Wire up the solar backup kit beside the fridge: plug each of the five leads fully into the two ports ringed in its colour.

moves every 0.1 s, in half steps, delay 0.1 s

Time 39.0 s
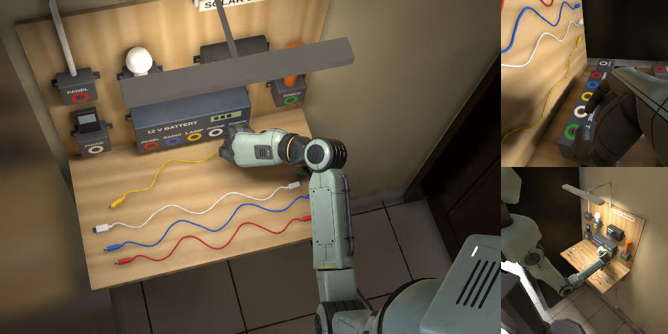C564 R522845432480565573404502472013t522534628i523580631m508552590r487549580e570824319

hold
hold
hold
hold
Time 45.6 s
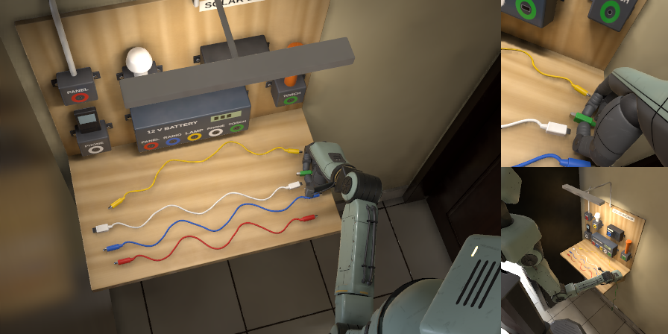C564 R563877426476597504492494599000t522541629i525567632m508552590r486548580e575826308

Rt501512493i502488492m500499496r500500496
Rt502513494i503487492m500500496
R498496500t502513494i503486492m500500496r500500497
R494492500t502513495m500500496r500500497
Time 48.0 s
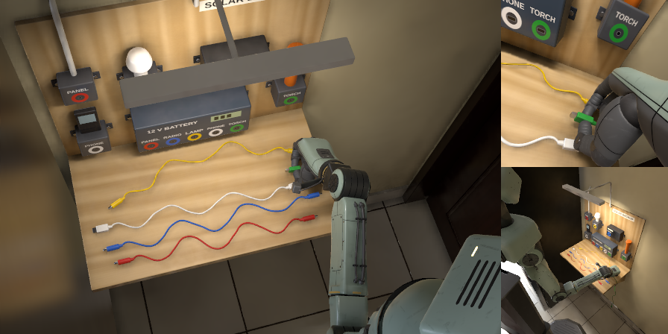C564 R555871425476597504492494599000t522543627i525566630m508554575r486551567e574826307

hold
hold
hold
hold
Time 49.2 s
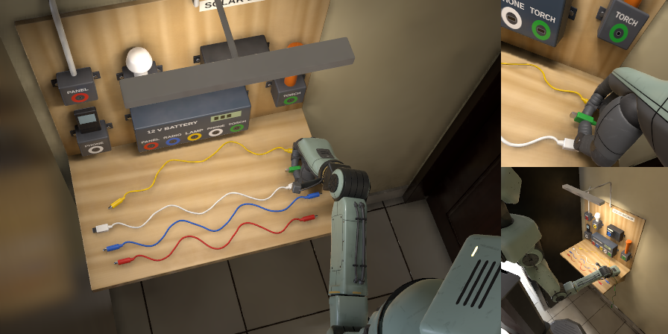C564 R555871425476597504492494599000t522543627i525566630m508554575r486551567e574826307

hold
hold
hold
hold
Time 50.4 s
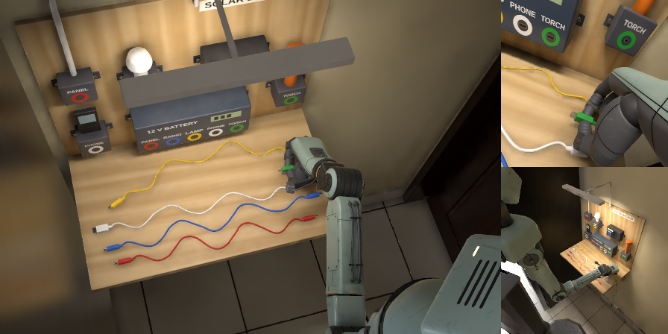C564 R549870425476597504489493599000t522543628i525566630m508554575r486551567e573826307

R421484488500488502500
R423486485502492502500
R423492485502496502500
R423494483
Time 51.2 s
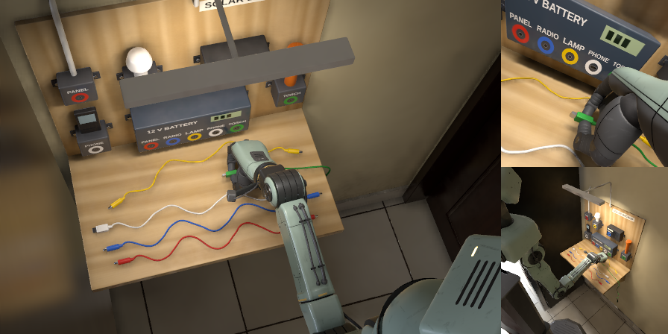C564 R515865418475597503480492598000t522543628i525566630m508554575r486551567e567826307

R421496484500500494500
R421496488502500496500
R421490486
R422488481500498502500
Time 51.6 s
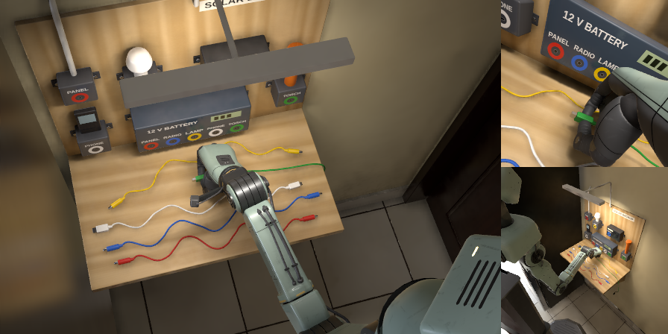C564 R495864414479598504480492598000t522543628i525566630m508554575r486551567e560825311

R424488481498496504500
R426492479496496506500
R424492479
R422492479498498502500
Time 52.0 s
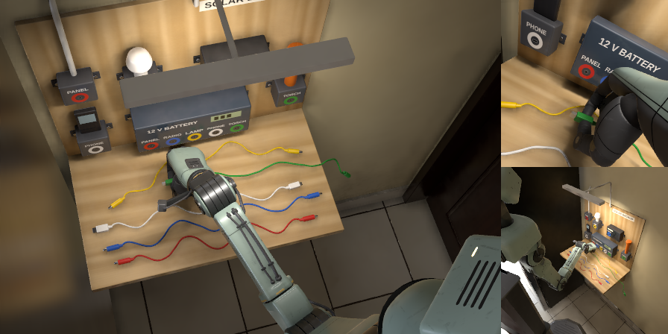C564 R478862409476597502478493597000t522543628i525566630m508554575r486551567e554823314

R424492477498498502500
R424494475
R426492475
R430492473
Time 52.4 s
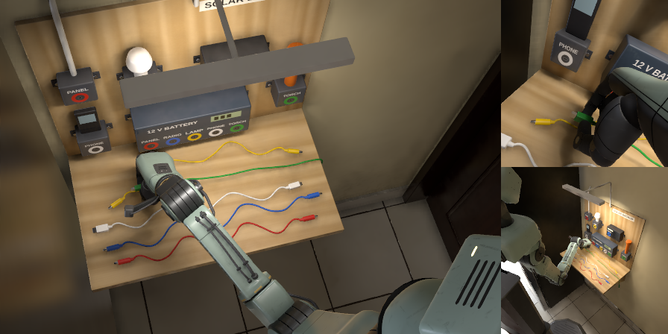C564 R460860404476597501477493597000t522543628i525566630m508554575r486551567e545820316

R442494474500500502500
R454494479
R475496490
hold
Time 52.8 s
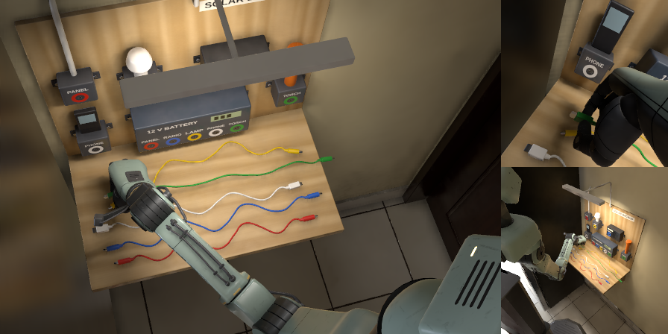C564 R448859399475597501477493597000t523543628i525566631m508554575r486551567e540819317

hold
hold
hold
R500500498
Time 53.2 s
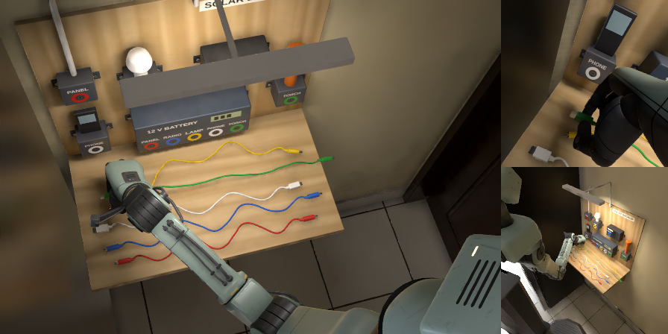C564 R448859399475597501477493597000t523543628i525566631m508554575r486551567e540819317

hold
hold
hold
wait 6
R498486500502500500500
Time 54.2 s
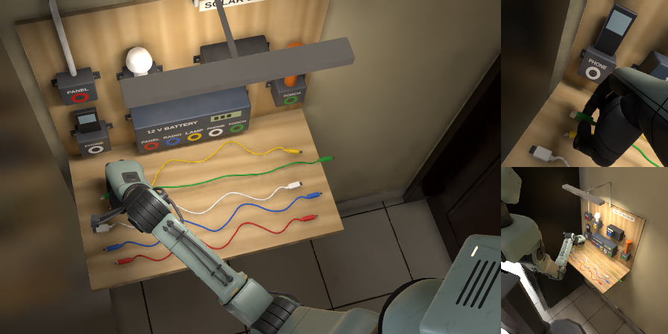C564 R448859399475597501477493597000t523543628i525566631m508554575r486551567e540819317

R494468498
R488448497504498500500
R486432497506498500500
R484420497504500502500
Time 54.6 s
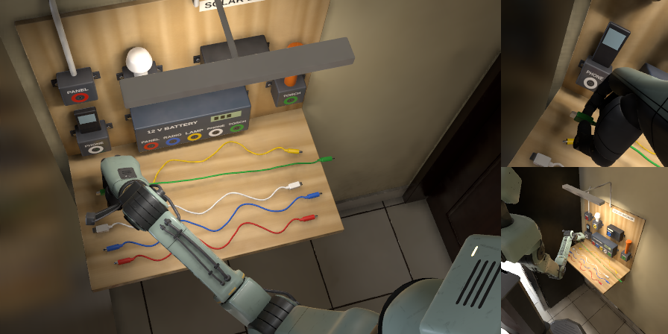C564 R446850399475597503476490597000t523543628i525566631m508554575r486551567e539818317

R480416495504500502500
R477422494506500502500
R475434494
R488460497
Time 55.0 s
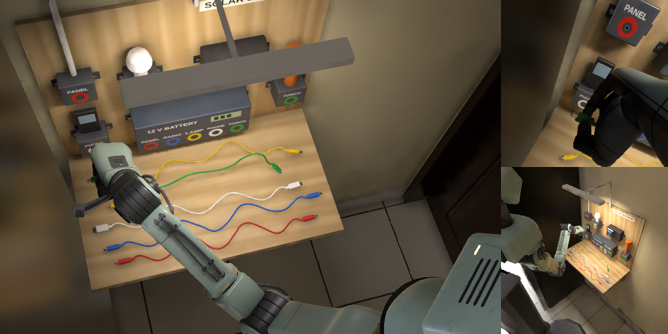C564 R443833398473596507477486596000t522543628i525566631m508554575r486551567e534816319

R496480500502500500500
R504502502
R510522501504500502500
R514548499506502502500
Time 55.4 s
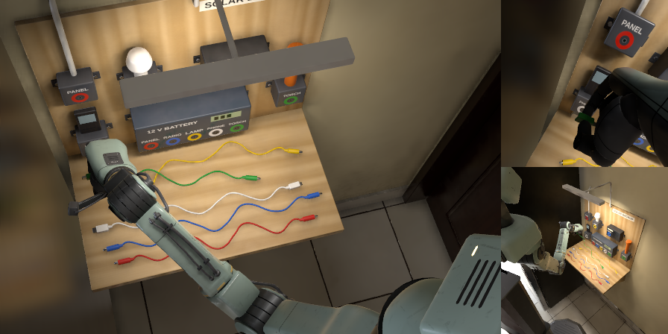C564 R443831398473596509477484596000t522543628i525566631m508554575r486551567e533815319

R520570499508502501500
R524582498510502503500
R528588500512504503500
R526586500512504503500
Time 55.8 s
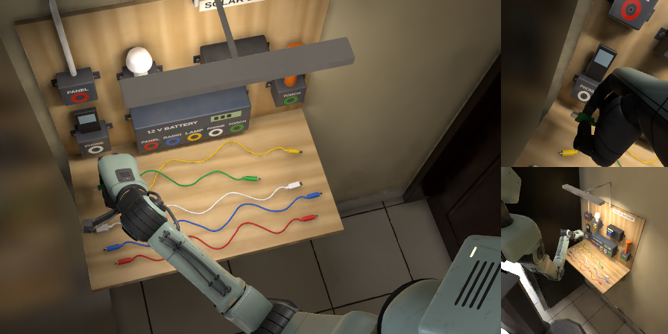C564 R448849399472595517479477595000t522543628i525566631m508554575r486551567e542821312

R524582498510504503500
R520570499510502501500
R516556499508502501500
R512548499504502502500
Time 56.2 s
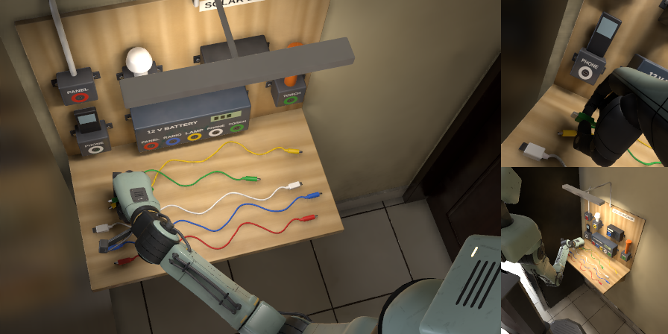C564 R452863399471593523481471594000t522543628i525566631m508554575r486551567e547823308

R508544499
R502536500502500500500
R500528500
R500520500
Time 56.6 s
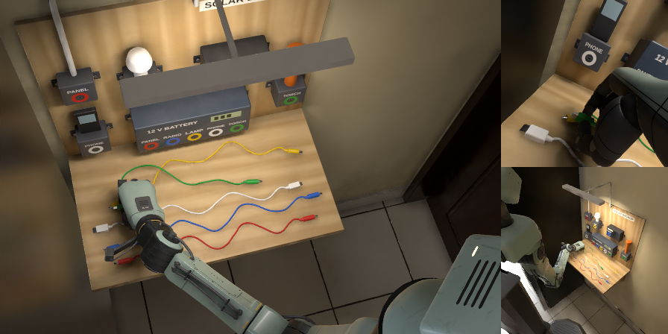C564 R453872399471592525482469593000t522543628i525566631m508554575r486551567e549824307

R500512500t503509496i502489493
R500506500t501503499i501496498
Rt500499500i500501500
hold
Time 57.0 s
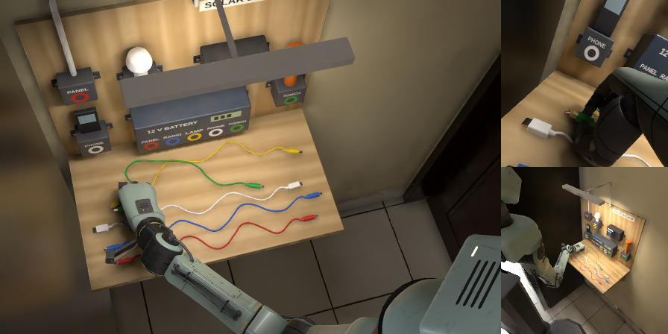C564 R453875399471592525482469593000t522542628i525566631m508554575r486551567e549824307

Ri500501500
Rt500499500
Rt500497499i500503499
Rt500493500i499509499m500499504r500499503
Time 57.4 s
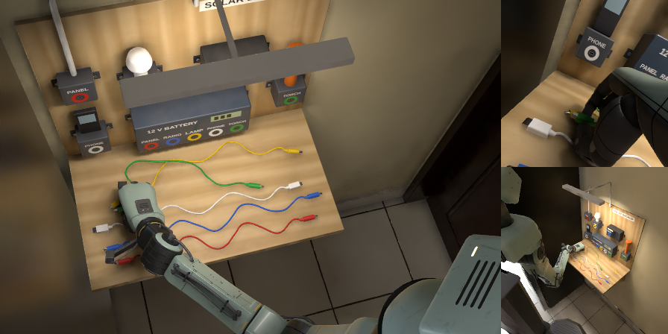C564 R453875399471592525482469593002t522540628i525568631m508554575r486551567e549824307

Rt501493500i499509499m500499507r500498507
Rt500493501i499505500m499501508r500497508
Rt500494500i499502500m499500507r500498508
R502492498t500496501m500500507r500499506
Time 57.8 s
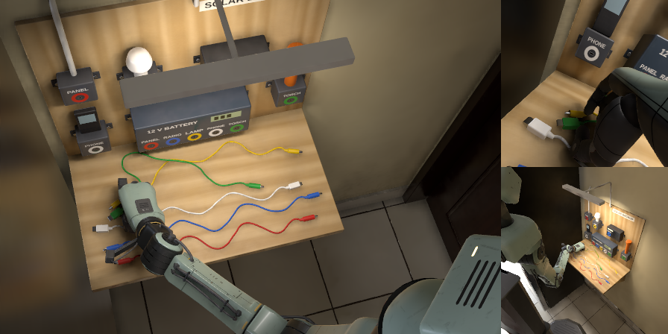C564 R453874399471592525482469593013t522533628i523576630m508554584r486548576e549823307

R502482498t500499501m500500503
R500470496t500502500m500500503
R502462494t500504500m500500502
R503456492t500504500
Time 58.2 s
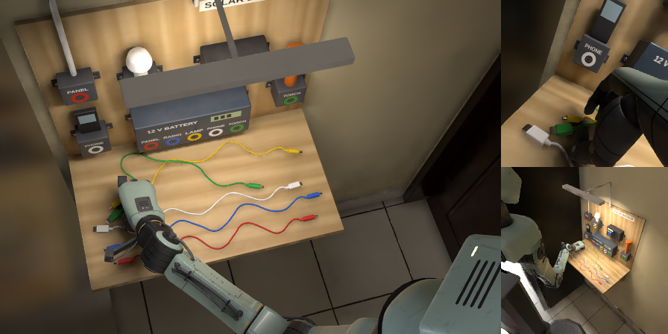C564 R453868398471592525482469593013t522533629i523577630m508553588r486548579e550824306

R503456492
R502472496
R500492500
hold
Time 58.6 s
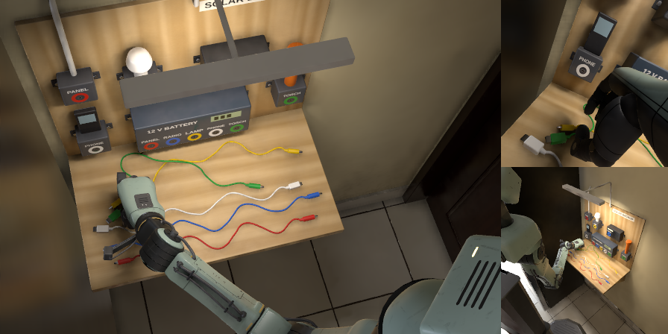C564 R454862397471592525482469593011t522535629i523577630m508553589r486548579e550824306

hold
R521488509494512502500t500497500i500503500
R545476517490526505500t500494500i499506500
R568484523486536505500t500490500i499509500
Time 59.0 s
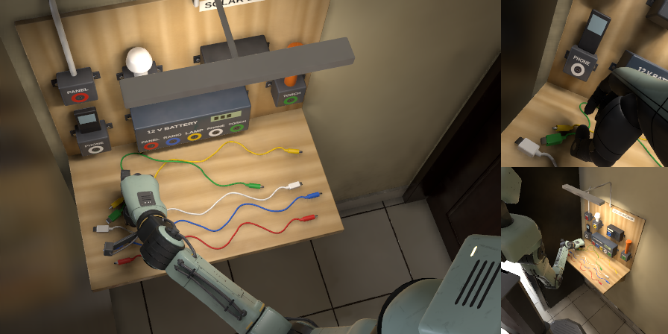C564 R457860398471593524489471595012t522534629i523579630m508553589r486548579e550824306

R580500526484544505500t500491501i499508500
R584506526486548505500t500495500
R584506524488550503500
R586504522488550503500
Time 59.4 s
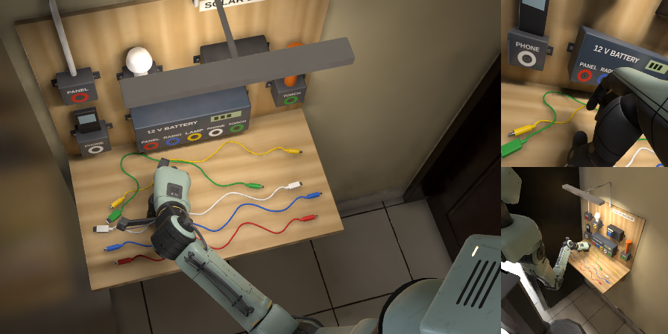C564 R477860404476594524527483595026t522525629i522588630m508553589r486548579e553825307

R586502520490550505500
R586500520492550503500
R585498518494550502500
R583498518496552502500
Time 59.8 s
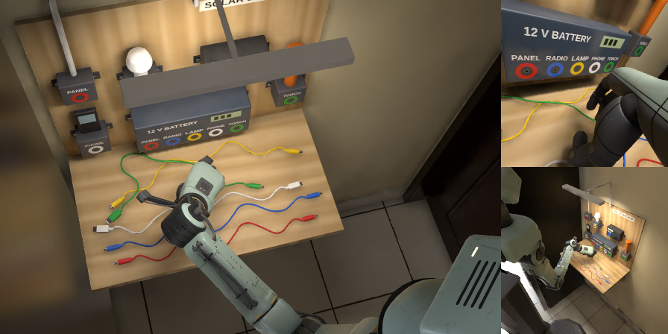C564 R494860408481595525557490582026t522525629i522588630m508553589r486548579e553824308

R583498516496552502500
R581498514496550500500
R581498512498550500500
R581498510498552500500
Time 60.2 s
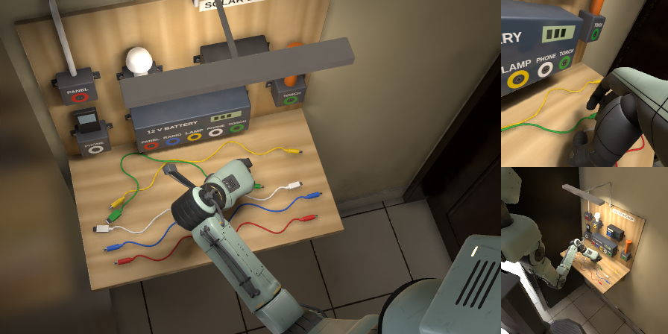C564 R513860411489595529584494554026t522525629i522588630m508553589r486548579e553824311

R579498508498552500500
R577498507500550500500
R571496507502546500500
R559496506502538498500
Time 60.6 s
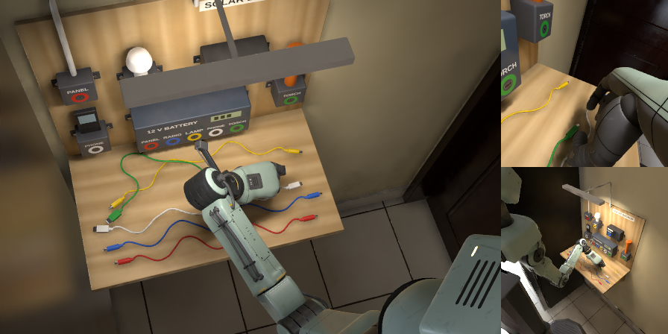C564 R533859413500595531599495515026t522525629i522588630m508553589r486548579e553822318

R544496505500530498500
R524498502500518498500
hold
R500500500500500500500
